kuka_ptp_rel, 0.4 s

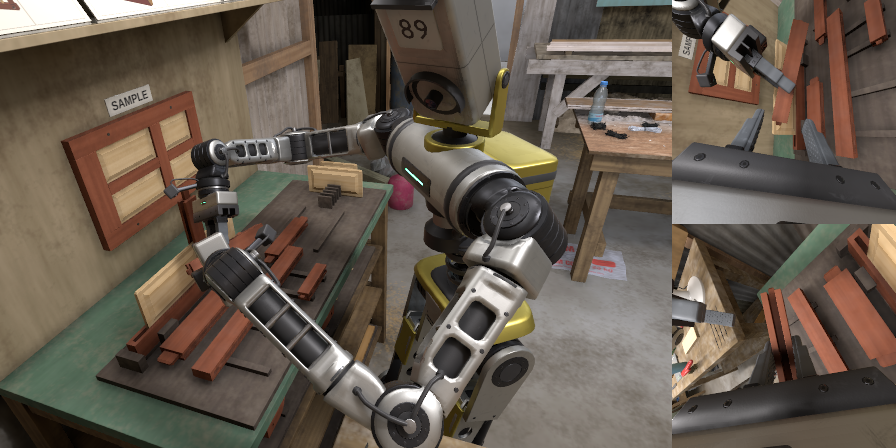R joints 66 47 -57 98 -82 77 14, 482 -126 1054, 9 59 -80, 53 -71 -47, 24. L joints 51 26 -43 101 -97 62 -105, 487 -31 1095, 19 -86 -47, -29 41 -87, 54. Torso joints 467. Base. Camera 423 644 1548, -21 -83 -51, -96 27 -5

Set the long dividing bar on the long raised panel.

R: PTP_REL {A1 5.02, A2 -8.93, A3 -3.53, A4 -20.39, A5 -7.69, A6 1.76, A7 -23.15}
R: GRIP(13.7)
L: PTP_REL {A1 -0.01, A2 0.20, A3 0.11, A4 0.21, A5 0.12, A6 0.08, A7 0.05}
